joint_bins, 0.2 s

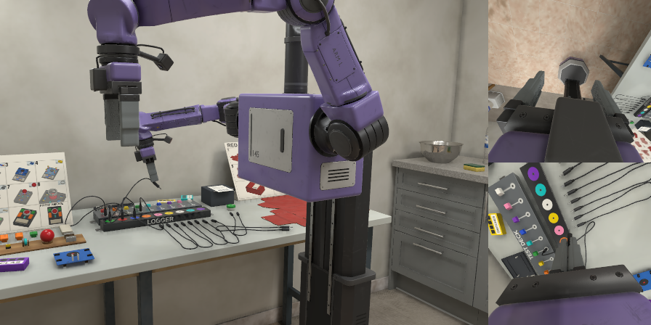R joints 81 117 89 100 -51 -114 33, 224 -638 186, -22 4 -97, 22 98 -1, 5. L joints 156 0 15 79 22 -93 43, 536 151 428, 0 0 -100, 0 -100 0, 94. Torso joints 833. Base. Camera 722 899 503, -50 -85 -16, -87 50 1

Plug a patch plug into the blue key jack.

159 156 117 121 109 156 56 1 128 128 128 128 128 128 128 255 128 128 128 128
